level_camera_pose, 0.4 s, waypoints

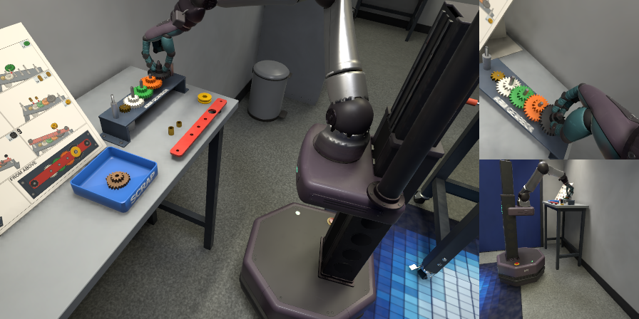R -178 429 810, -3 100 -3, -98 -2 21, 15, tips 15 30 124, 24 60 125, 6 60 125, -11 43 56, -22 42 51. Base. Camera 1357, 7 68 73, 99 -10 0
R455607453497600497402498521015t500500500i500500500m500500500r500500500l500500500 B500500500

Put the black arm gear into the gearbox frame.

R456607453497600497402498521034t500491500i499510500m501510500r501497505l501497504
